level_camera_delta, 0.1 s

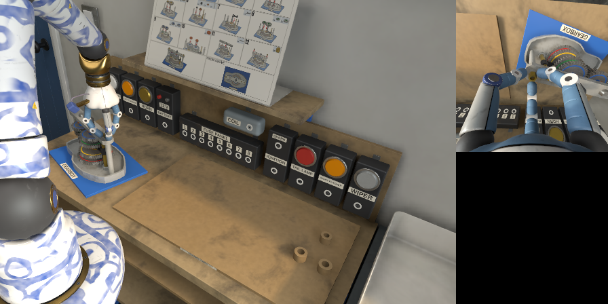R -308 520 860, 0 100 1, -50 -1 87, 20, tips 0 -18 147, 15 9 147, -15 9 146. Base. Camera 685, 4 55 84, 100 -7 0

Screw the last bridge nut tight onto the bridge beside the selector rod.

R500500500500447500501t500500499i499501500m500500500
